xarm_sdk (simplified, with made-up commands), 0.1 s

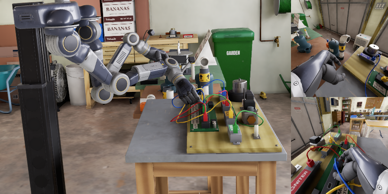R 594 41 65, 62 -7 -78, 1 -100 9, 27, tips 15 18 124, 15 76 125, 6 43 73, -10 40 64, -21 40 59. L 442 335 173, 52 -30 -80, -50 -86 0, 18, tips 15 -24 124, 15 -70 126, 6 -44 74, -10 -40 66, -22 -39 59. Base. Camera 548 -1758 556, -11 96 -24, 99 10 -5
right.set_servo_cartesian([594.1, 40.9, 65.5, 173.2, -37.8, 4.5])
right.set_gripper_position(240)
right.move_thumb(15.0, 17.8, 124.0)
right.move_index(15.4, 76.5, 125.1)
right.move_middle(6.4, 43.3, 72.8)
right.move_ring(-10.1, 40.0, 64.3)
right.move_little(-21.4, 39.5, 58.5)
left.set_servo_cartesian([442.1, 335.2, 173.4, -179.6, -36.9, -30.5])
left.set_gripper_position(157)
left.move_thumb(15.1, -24.0, 124.4)
left.move_index(14.9, -69.9, 125.7)
left.move_middle(6.3, -43.6, 73.9)
left.move_ring(-10.1, -40.0, 66.1)
left.move_little(-21.5, -39.1, 59.1)
base.move(0.0, 0.0, 0.0)

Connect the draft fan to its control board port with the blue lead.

right.set_servo_cartesian([583.0, 40.9, 78.8, 173.1, -37.8, 4.6])
right.set_gripper_position(260)
right.move_thumb(14.7, 15.9, 124.0)
right.move_index(15.4, 77.5, 125.1)
right.move_middle(6.4, 43.7, 74.7)
right.move_ring(-10.2, 39.8, 65.2)
right.move_little(-20.9, 39.5, 59.3)
left.set_servo_cartesian([441.8, 335.1, 173.4, -179.6, -36.9, -30.5])
left.set_gripper_position(154)
left.move_thumb(14.6, -23.5, 124.3)
left.move_index(14.4, -69.9, 125.7)
left.move_middle(6.0, -43.8, 74.5)
left.move_ring(-10.2, -40.1, 65.6)
left.move_little(-21.2, -39.1, 59.1)
